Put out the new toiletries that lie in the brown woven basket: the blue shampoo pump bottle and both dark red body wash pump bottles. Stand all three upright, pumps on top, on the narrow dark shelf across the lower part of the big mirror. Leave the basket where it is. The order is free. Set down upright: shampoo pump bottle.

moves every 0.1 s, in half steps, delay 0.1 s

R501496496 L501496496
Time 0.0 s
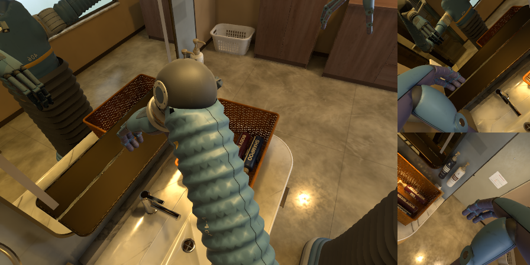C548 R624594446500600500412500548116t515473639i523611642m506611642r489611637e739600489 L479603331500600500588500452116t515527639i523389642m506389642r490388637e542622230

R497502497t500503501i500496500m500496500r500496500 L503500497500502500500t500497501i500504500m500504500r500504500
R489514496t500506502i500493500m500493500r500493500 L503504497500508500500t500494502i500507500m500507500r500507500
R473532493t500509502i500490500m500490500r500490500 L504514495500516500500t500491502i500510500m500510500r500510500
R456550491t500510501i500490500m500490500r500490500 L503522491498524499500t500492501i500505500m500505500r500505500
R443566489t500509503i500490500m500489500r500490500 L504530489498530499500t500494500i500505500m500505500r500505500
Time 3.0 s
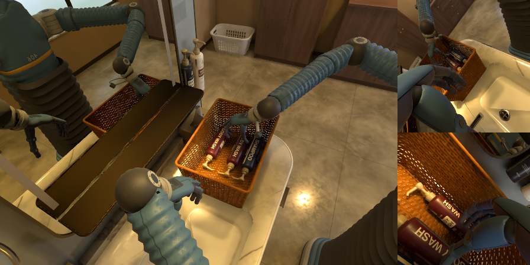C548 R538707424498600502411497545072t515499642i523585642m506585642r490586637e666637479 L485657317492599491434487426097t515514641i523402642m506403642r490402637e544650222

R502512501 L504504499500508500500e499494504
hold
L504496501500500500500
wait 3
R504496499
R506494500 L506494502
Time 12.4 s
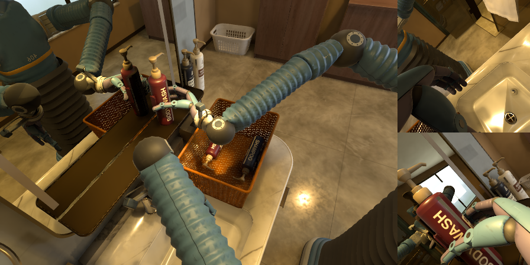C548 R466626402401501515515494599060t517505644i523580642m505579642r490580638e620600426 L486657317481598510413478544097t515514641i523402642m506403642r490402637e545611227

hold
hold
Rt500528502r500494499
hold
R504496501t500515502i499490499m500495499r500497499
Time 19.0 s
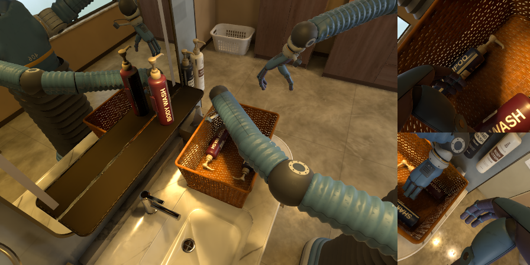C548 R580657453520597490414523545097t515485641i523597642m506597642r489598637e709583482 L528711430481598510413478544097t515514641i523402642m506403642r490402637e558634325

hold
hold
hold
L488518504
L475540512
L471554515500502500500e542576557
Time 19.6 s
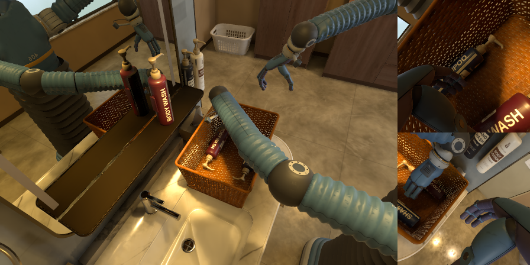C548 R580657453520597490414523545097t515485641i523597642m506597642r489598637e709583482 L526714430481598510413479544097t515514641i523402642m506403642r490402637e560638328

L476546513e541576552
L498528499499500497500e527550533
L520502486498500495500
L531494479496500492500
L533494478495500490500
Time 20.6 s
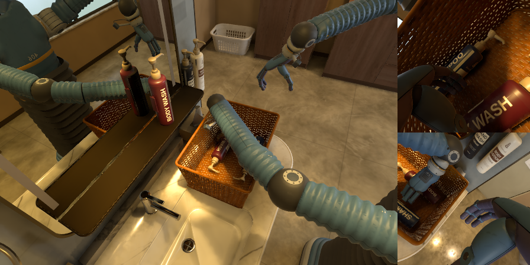C548 R580657453520597490414523545097t515485641i523597642m506597642r489598637e708583482 L530721429491599505411489545098t515516641i523402642m506402642r490402637e562648330

L496520501
L502522494
R501494492 L505522493
L502514494
L503504497
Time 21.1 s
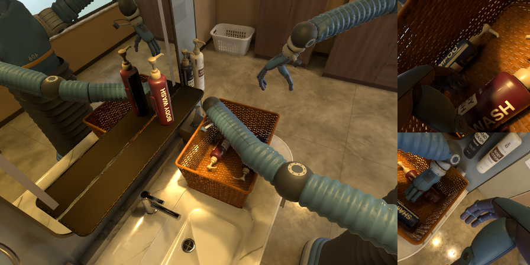C548 R580657453520597490414523545097t515485641i523597642m506597642r489598637e708583482 L527726430493600504411492545097t515514641i523402642m506402642r490402637e567653336

hold
hold
Lt500499500i500503500m500502500r500502500
Li500506500m500505500r500505500
Lt499500500i500506500m500505500r500505500
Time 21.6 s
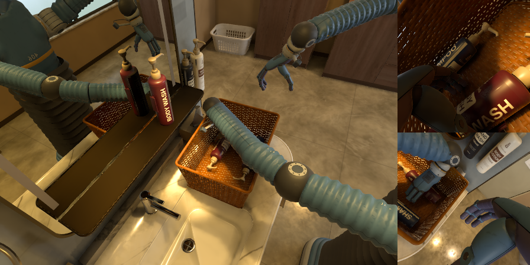C548 R580657453520597489414523545097t515485641i523597642m506597642r489598637e708583482 L527727431492600504411491545096t515515641i523404642m506404642r490403637e567653336

Li500506500m500505500r500505500
Lt500499500i500506500m500505500r500505500
Li500506500m500505500r500505500
Li500505500m500505500r500505500
Li500505501m500505500r500505500
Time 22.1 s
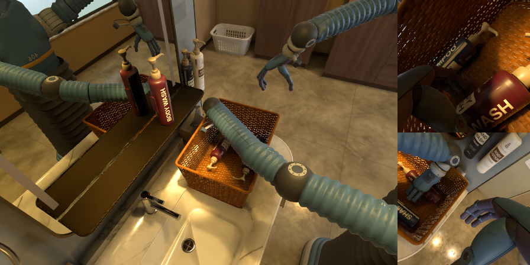C548 R580657453520597490414523545097t515485641i523597642m506597642r489598637e708583482 L527727430493600504411492545091t514520641i523414642m506412642r490411637e568653337

Li500505500m500505500r500505500
Li500505500m500505500r500505500
Li500505500m500505500r500505500
Li500505500m500505500r500505500
Li500505500m500505500r500505500
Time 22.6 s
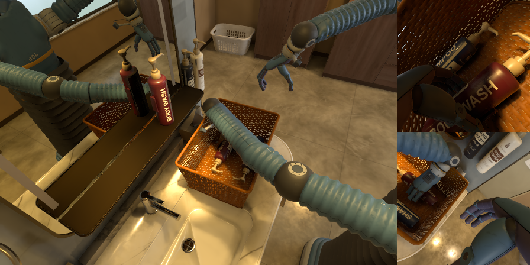C548 R580657453520597490414523545097t515485641i523597642m506597642r489598637e708583482 L527727430493600503411493545078t515514641i523422642m506420642r490420637e568653337

Li500505500m500505500r500505500
Li500505500m500505500r500505500
Li500505500m500505500r500505500
Li501500500m500505500r499500500
Li500499500m500505500r500499500
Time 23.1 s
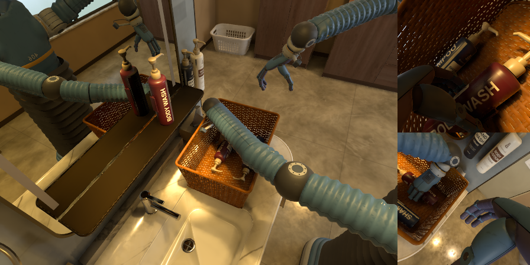C548 R580657453520597490414523545097t515485641i523597642m506597642r489598637e708583482 L527727430493600503411493545070t515514641i523429642m506428642r490426638e568653337

Lt500499502i500501500m501500500r500501500
Lt500485505i499508498m500503498
Lt500471506i498515496m500507497r500504499
Lt501462505i498519495m500510497r500505499
Lt501465504i498518495m500510497r500506499
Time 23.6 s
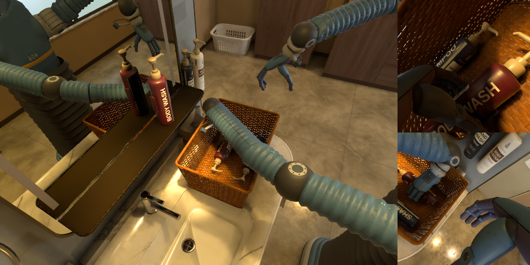C548 R580657453520597490414523545097t515485641i523597642m506597642r489598637e708583482 L527727430493600503411492545063t515508644i523430642m506429642r490427637e568653337

hold
Lt501468503i498518494r500506499
hold
hold
L511488491
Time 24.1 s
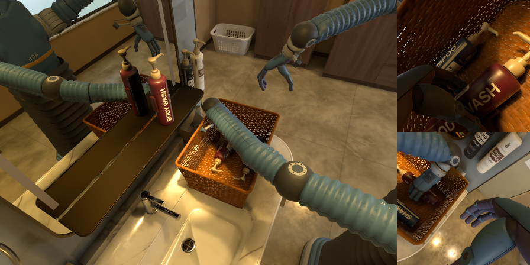C548 R580657453520597490414523545097t515485641i523597642m506597642r489598637e708583482 L527727430493600503411492545061t514507643i522431642m506430642r489428637e568653337

L520474486e487488489
R501496496 L531452479t502469505e471474469
L541430472e463466455
L550414466e462464451
L546406465499502502500e470458453
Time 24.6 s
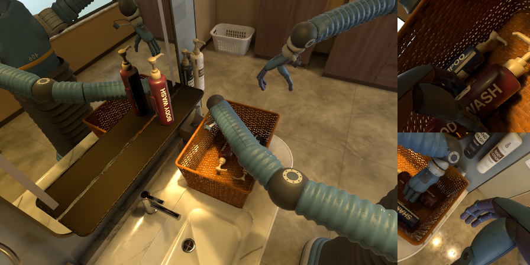C548 R580657453520597490414523545097t515485641i523597642m506597642r489598637e709583482 L535718426493600503411492545059t515504644i522431642m506430642r489429638e557645323

L529406466495506507500i499519494m500510497r500506498e481454468
L506410464494510513500e489450483
L481410462490514518500e497440490
R501494498 L463408460488516523500e502432494
Re494500500 L455412459486518527500e508416501
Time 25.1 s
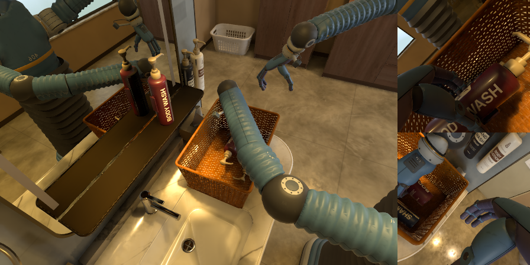C548 R580657453520597489414523545097t515485641i523597642m506597642r489598637e709583482 L537697418483599500416486552059t515504644i523431642m506430642r489429637e553632315

L451410458488518530500e512402502
L452406456488520530500t500472503e514404496
L452414456486520527500e520410498
L451418458486518527500e522416499
L451416458488518530500e516430495
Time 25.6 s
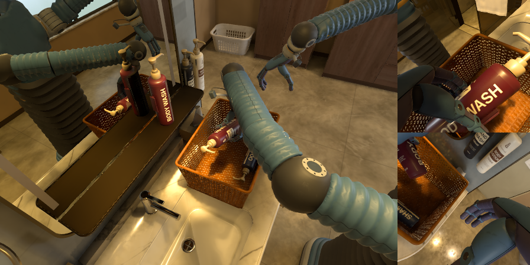C548 R580657453520597490414523545097t515485641i523597642m506597642r489598637e709583481 L521672406456590494434472570059t515505643i523431642m506430642r489429637e555602310

L454426456486520529500e513446487
L454432456486520529500e511454487
L454436456488518530500e510456482
L454440456488518530500t502472504r500505499e509460480
L454440456488520530500e507462479
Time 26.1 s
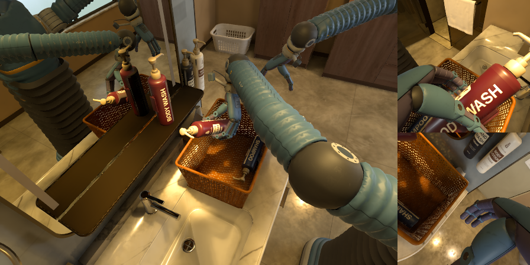C548 R580657453520597489414523545097t515485641i523597642m506597642r489598637e709583481 L506654395432573494456467583060t514505643i523431642m506430642r489429637e558587302

L456442457488520530500e508462477
L454442456488518530500e508464475
L454442456486518529500e510466478
L452444456486518527500e509466474
L452444456488520528500e509468469
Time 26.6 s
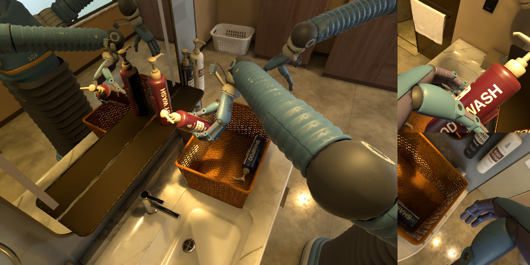C548 R580657453520597490414523545097t515485641i523597642m506597642r489598637e709583482 L492639384415552500481469593060t514505643i523431642m506430642r489428638e560575292

L452442456488520530500e507470467
L452444454488518530500e504478465
L452444454488518530500e497488459
L452446454488520528500
L449452459488520528500t503473504m499509497r501506499
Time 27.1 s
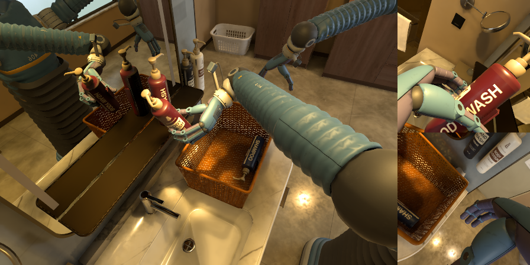C548 R580657453520597490414523545097t515485641i523597642m506597642r489598637e709583482 L477624374405528512506479598060t514505643i523431642m506430642r489428638e561568279

L446454467488518528500
L442474484488516528500
L438490502489516526500e480532508
L437510516491514520500e467556516
L440524521492512516500e463570521
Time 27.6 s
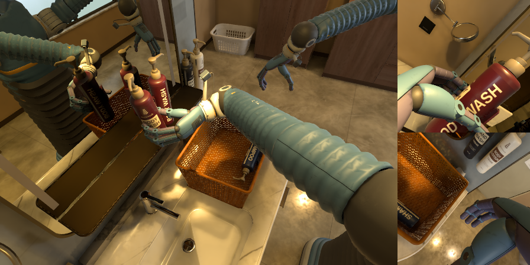C548 R580657453520597490414523545097t515485641i523597642m506597642r489598637e709583482 L461616371404507526526494596060t515505643i523431642m505430642r490429638e558571275

L454528518495508513500e471562524
L471526511497506509500e481546525
L487514506e490526522
L498512499
hold
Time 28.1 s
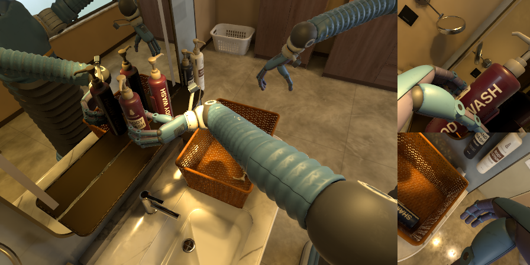C548 R580657453520597490414523545097t515485641i523597642m506597642r489598637e709583482 L452623376405500531531500595060t515505643i523431642m505430642r490429638e554580279

hold
L499496497
hold
hold
L503496497
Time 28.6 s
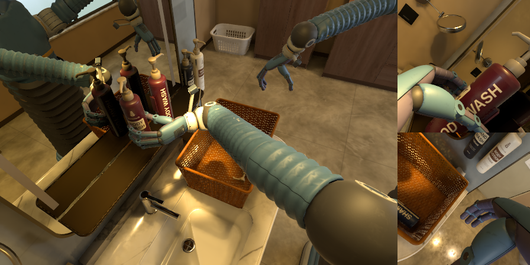C548 R580657453520597490414523545097t515485641i523597642m506597642r489598637e709583482 L451624376405500531531500595060t515505643i523431642m505430642r490429638e554580279

L504500495499500502500
R501496496 L501502496e493518508
L501504496499500502500e488526504
L501504496e485532501
L499504496e485532499
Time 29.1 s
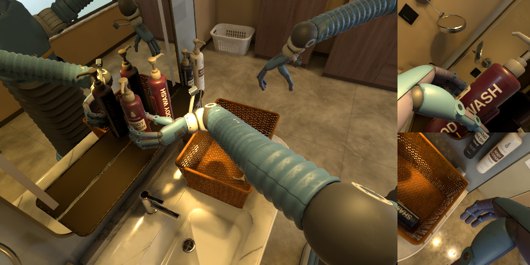C548 R580657453520597490414523545097t515485641i523597642m506597642r489598637e709583482 L452625376405499531531501595060t515505643i523431642m505430642r490429638e552583278

L501502496
L503502497
L503504497
L501494496
Lt500474504m500508498
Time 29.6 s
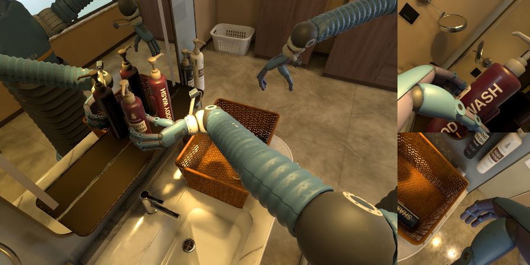C548 R580657453520597490414523545097t515485641i523597642m506597642r489598637e709583482 L452626376405499531531501595060t516505643i523431642m506430642r490429638e552585277

hold
hold
hold
hold
L503496497t501485503i499511497m500505498r500504499
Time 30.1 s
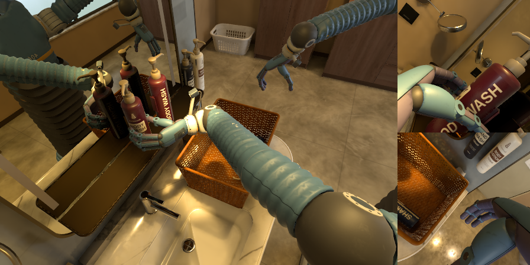C548 R580657453520597490414523545097t515485641i523597642m506597642r489598637e709583482 L452626376405499531531501595060t515505643i523431642m506430642r490429638e552585277

L503496497500498500500t500498501i500502500m500501500r500501500
Lt500503501i500499500m500499500r500499500
L501496498500498500500
Lt500499500i500499500m500499500r500499500
L503498497500498500500t500499499i500499500m500499500r500499500
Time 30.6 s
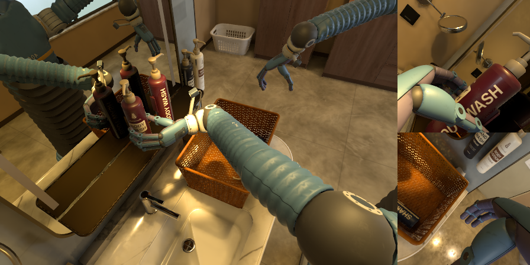C548 R580657453520597490414523545097t515485641i523597642m506597642r489598637e709583482 L452626376405499530530501595064t515509644i523429642m506429643r490428638e552585278

L506498494t500503499i500496500m500496500r500496500
L516496491500502500500t500507499i500488500m500490500r500490500
L538496483t500515497i500483500m500484500r500486500
L560496474500502500500t500514496i500480499m500481499r500480499
L574496462t500511496i500482499m500481499r500482500
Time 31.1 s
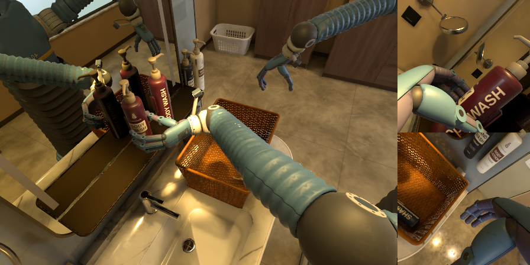C548 R580657453520597489414523545097t515485641i523597642m506597642r489598637e709583482 L457627374405499531531501595089t515519642i523413643m506415643r490415638e552582274

L575496450i500486500m500484500r500484499
L550498428m500491500
L521498410
L499498398t500501500r500499500e503492418
L491498397e506492422
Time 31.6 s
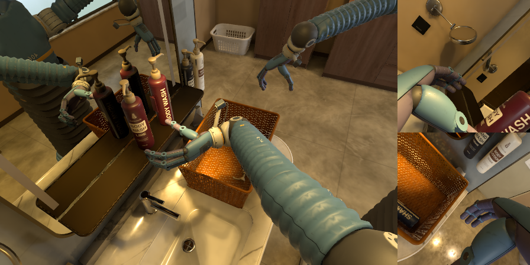C548 R580657453520597489414523545097t515485641i523597642m506597642r489598637e709583482 L470626357405499531531501595115t515526639i523396642m506396642r490396637e553577254

L492496419
L495496447
L498496476t500499501
L501498492t500498501
hold
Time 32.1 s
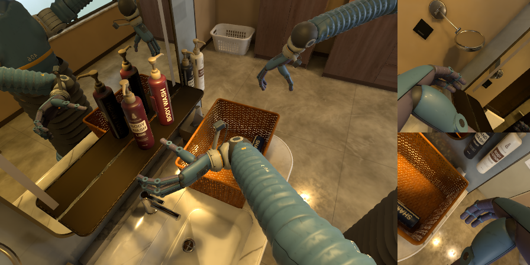C548 R580657453520597490414523545097t515485641i523597642m506597642r489598637e709583482 L468626342405499531531501595115t515527639i523396642m506396642r490396637e554576244

Lt500497501
R501496496
R495502490 L501496496t500497501
R487512483
R473528474 Lt500498501
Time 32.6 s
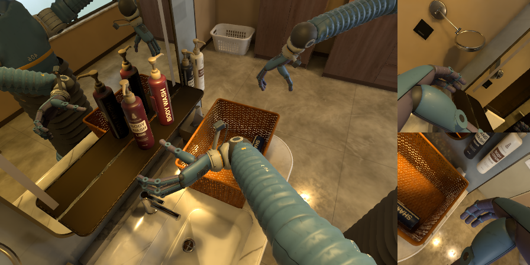C548 R579658452520597490414523545097t515485641i523597642m506597642r489598637e706583481 L468626342405499531531501595111t515523640i523396642m506396642r490396637e554576243

R460540463
R451552453e424506482
R444556449e417506478
R444558449501502503500e413512476
R444558447e415518477
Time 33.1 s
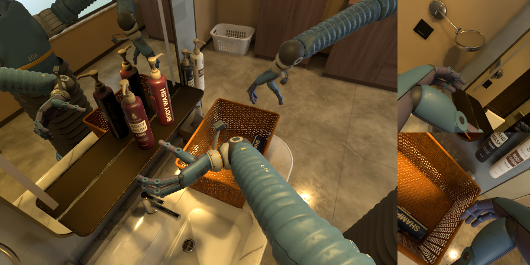C548 R566672441521597490414523545097t515485641i523597642m506597642r489598637e688585477 L468627342405500531531501595110t515521641i523396642m506396642r490396637e554576244

R449560446e416522475
R454564448e418526474
R465568448e426526475
R474570447
R483572450
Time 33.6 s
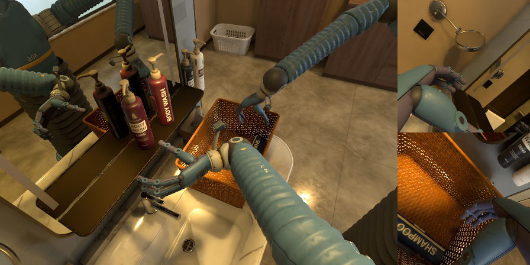C548 R554690427520597490414523546097t515485641i523597642m506597642r489598637e669590470 L468627342405500531531501595110t515521641i523396642m506396642r490396637e555576243

R490572456
R494566468
R498556480e465532490
R501538492e475520492
R503522499e488516498
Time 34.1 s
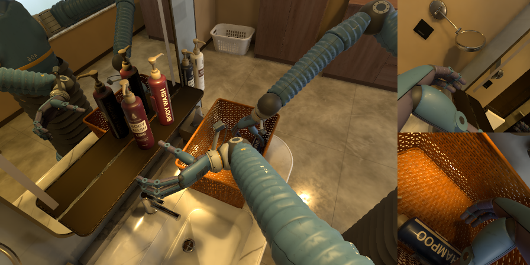C548 R551708419520597490414522546097t515485641i523597642m506597642r489598637e659597467 L468627341405500531531501595110t515521641i523396642m506396642r490396637e555576243

R504508499
hold
hold
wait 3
R501498503
R503498503
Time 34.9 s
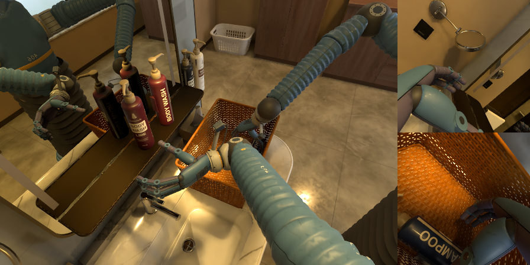C548 R551710418520598490414522546097t515485641i523597642m506597642r489598637e659598468 L468627341405499531531501595110t515521641i523396642m506396642r490396637e555576243

hold
R504496501
hold
hold
R503520497e493536508
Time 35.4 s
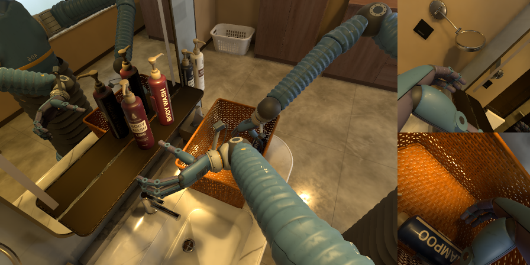C548 R551710419520598490414522546097t515485641i523597642m506597642r489598637e659598468 L468627342405499531531501595110t515521641i523396642m506396642r490396637e555576243

R504542495500498500500e492562516
R505554498498496499500e489564513
R503546499499496502500
R492528504502498505500
R480504510504500508500
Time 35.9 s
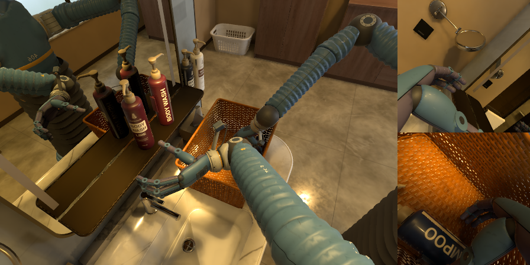C548 R550722419519598491413521544098t515484641i523597642m506597642r489598637e658609470 L468627342405500531531501595110t515521641i523396642m506396642r490396637e555576243

R472494514503500510500t500501500
R469494515505500510500
R469496517505500510500t500504501
R474496514505500510500
R499498502506500513500t500505501
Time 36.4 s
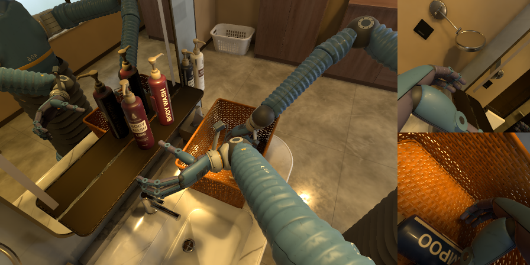C548 R542721423512599494411513544100t515483641i523597642m506597642r489598637e656610469 L468627341405499531531501595110t515521641i523396642m506396642r490396637e554576243

R525502488504500512500t500505501
R527512488504500508500t500505501
R514520496e492510497
R502524501e487518495 L502496501
R499524502e487520495
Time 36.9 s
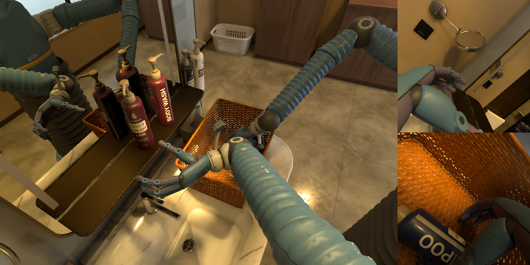C548 R545725421507600496411508545097t514485641i523597642m506597642r489598637e657612470 L468626341405499531531501595110t515521641i523396642m506396642r490396637e555576243

R500516500
hold
Rt501504501
Rt502504501
Rt501502501i500499500m500498500r500498500
Rt501501500i500496500m500495500r500495500
Rt501501500
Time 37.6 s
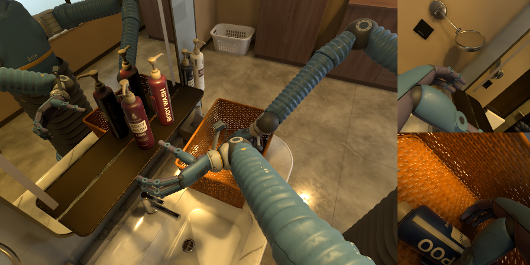C548 R545726421507600496411508545098t514484641i523597642m506596642r489597637e656612470 L468626342405499531531501595110t515521641i523396642m506396642r490396637e554576243

Rt501501500i500495500m500495500r500495500
Ri500495500m500495500r500495500
Ri500495500m500495500r500495500
Ri500495500m500495500r500495500
Ri500495500m500495500r500495500
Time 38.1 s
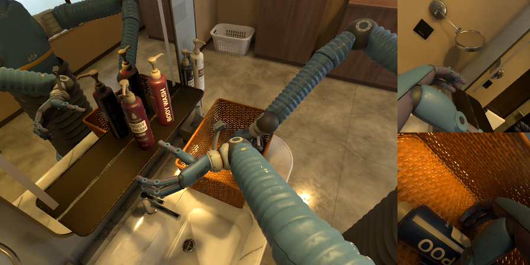C548 R545727421507600496411508545091t515482641i523589642m506588642r489589637e656613470 L468626342405499531531501595110t515521641i523396642m506396642r490396637e555576243

Ri500495500m500495500r500495500
Ri500495500m500495500r500495500
Ri500495500m500495500r500495500
Ri500495500m500495500r500495500
Ri500495500m500495500r500495500
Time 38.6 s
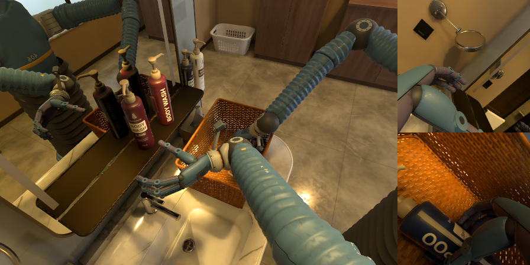C548 R545727421507600496411508545086t515479639i523580642m506580642r489581637e656612470 L468626341405499531531501595110t515521641i523396642m506396642r490396637e555576243

Ri500495500m500495500r500495500
Ri500495500m500495500r500495500
Ri500495500m500495500r500495500
Ri500495500m500495500r500495500
Ri500495500m500495500r500495500
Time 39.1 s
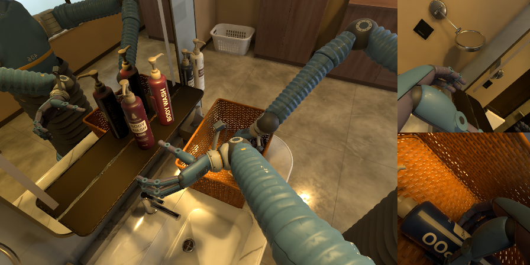C548 R545727421507600496411508545078t515480639i523572642m506572642r489573637e656612470 L468626341405499531531501595110t515521641i523396642m506396642r490396637e555576243

Ri500495500m500495500r500495500
Ri500495500m500495500r500495500
Ri500495500m500495500r500495500
Ri500495500m500495500r500495500
Ri500495500m500495500r500495500
